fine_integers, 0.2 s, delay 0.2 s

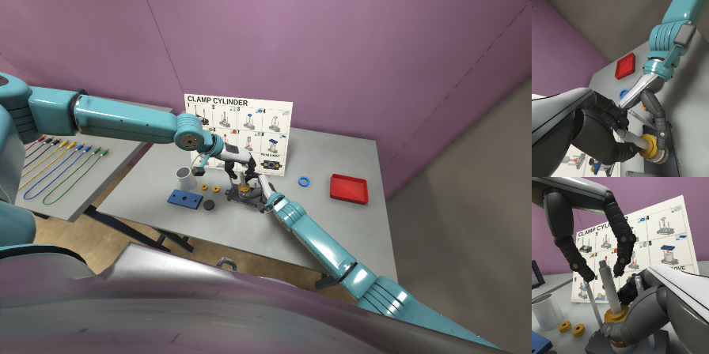R 424 182 84, 1 87 -50, 98 9 19, 34, tips 15 21 124, 21 67 125, 4 74 126. L 425 185 155, 0 1 -100, -53 85 1, 27, tips 15 -26 124, 24 -68 125, 6 -68 126. Base. Head 14 54. Camera 102 18 634, 57 14 -81, 25 -97 0
42441,18221,8376,-14459,-17717,-10371,3431,1487,2109,12438,2121,6685,12464,402,7395,12619,42533,18517,15464,-8656,30184,89,2695,1510,-2566,12439,2389,-6754,12512,644,-6769,12562,0,0,0,2489,9478

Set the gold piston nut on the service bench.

42429,18218,8400,-14463,-17718,-10371,1906,1515,2703,12357,2120,6608,12467,380,6943,12519,42576,18462,16050,-16211,26937,48,2737,1504,-2578,12439,2388,-6760,12510,642,-6843,12563,5,-2,-1,2493,9477
